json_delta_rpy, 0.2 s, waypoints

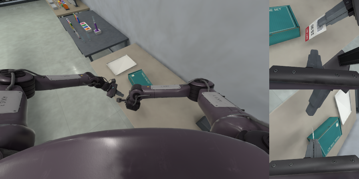R 446 -5 170, 64 -1 -77, 77 0 64, 0. L 471 81 140, -15 -70 -70, -99 11 10, 0. Base. Camera 124 -4 791, 52 -3 -85, -5 -100 0

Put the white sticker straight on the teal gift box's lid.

{"right": {"position": {"x": 0.3, "y": -0.1, "z": -0.3}, "rotation": {"roll": -0.1, "pitch": 0.0, "yaw": 0.0}}, "left": {"position": {"x": 0.3, "y": -0.2, "z": -0.2}}, "base": {"forward": 5.4, "left": 12.7, "turn_left": -1.6}}
